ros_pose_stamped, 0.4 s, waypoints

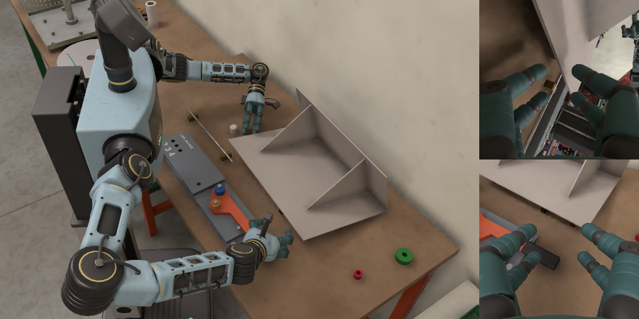R 407 -263 164, 43 70 -57, 85 -53 0, 47, tips 19 -32 131, 19 31 131, -19 30 131, -19 -31 131. L 390 236 54, -20 -91 -37, 12 -39 91, 26, tips 19 21 131, 19 -21 131, -19 -21 131, -19 21 131. Base. Camera 278 -911 1145, 4 68 -73, 100 -6 0
right_pose: {position: {x: 0.4069, y: -0.2627, z: 0.1639}, orientation: {x: -0.774, y: -0.431, z: -0.404, w: 0.227}}
right_gripper: {position: 0.0469}
right_thumb: {thumb_x: 0.0186, thumb_y: -0.0317, thumb_z: 0.1313}
right_index: {index_x: 0.0186, index_y: 0.0313, index_z: 0.1312}
right_middle: {middle_x: -0.0186, middle_y: 0.0302, middle_z: 0.1305}
right_ring: {ring_x: -0.0186, ring_y: -0.0306, ring_z: 0.1306}
left_pose: {position: {x: 0.3905, y: 0.2362, z: 0.0537}, orientation: {x: 0.826, y: -0.003, z: -0.117, w: 0.551}}
left_gripper: {position: 0.0260}
left_thumb: {thumb_x: 0.0186, thumb_y: 0.0210, thumb_z: 0.1308}
left_index: {index_x: 0.0186, index_y: -0.0212, index_z: 0.1312}
left_middle: {middle_x: -0.0186, middle_y: -0.0206, middle_z: 0.1308}
left_ring: {ring_x: -0.0186, ring_y: 0.0213, ring_z: 0.1311}
base: {forward: 0.0000, left: 0.0000, turn_left: 0.000}

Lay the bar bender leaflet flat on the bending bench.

right_pose: {position: {x: 0.4067, y: -0.2632, z: 0.1638}, orientation: {x: -0.774, y: -0.431, z: -0.404, w: 0.227}}
right_gripper: {position: 0.0467}
right_thumb: {thumb_x: 0.0186, thumb_y: -0.0315, thumb_z: 0.1313}
right_index: {index_x: 0.0186, index_y: 0.0316, index_z: 0.1311}
right_middle: {middle_x: -0.0186, middle_y: 0.0301, middle_z: 0.1305}
right_ring: {ring_x: -0.0186, ring_y: -0.0305, ring_z: 0.1306}
left_pose: {position: {x: 0.3807, y: 0.1843, z: 0.0571}, orientation: {x: 0.793, y: 0.001, z: -0.116, w: 0.598}}
left_gripper: {position: 0.0261}
left_thumb: {thumb_x: 0.0186, thumb_y: 0.0209, thumb_z: 0.1307}
left_index: {index_x: 0.0186, index_y: -0.0214, index_z: 0.1308}
left_middle: {middle_x: -0.0186, middle_y: -0.0210, middle_z: 0.1309}
left_ring: {ring_x: -0.0186, ring_y: 0.0212, ring_z: 0.1307}
